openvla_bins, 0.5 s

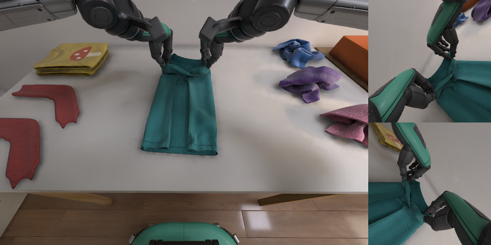R 72 -183 398, 1 37 93, -48 -81 33, 0, tips 17 39 124, 22 53 126, 5 52 126, -13 47 122, -28 48 109. L -61 -185 400, 1 38 93, -56 77 -30, 0, tips 16 -39 124, 23 -52 126, 6 -50 127, -12 -47 122, -28 -49 109. Base. Head 0 32. Camera 1083, 0 -59 -81

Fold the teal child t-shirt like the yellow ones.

128 128 128 129 128 128 0 128 128 128 128 128 128 128 128 128 128 128 128 128 128 128 128 128 127 129 128 128 1 128 128 128 128 128 128 128 128 128 128 128 128 128 128 128 27 132 128 128 128
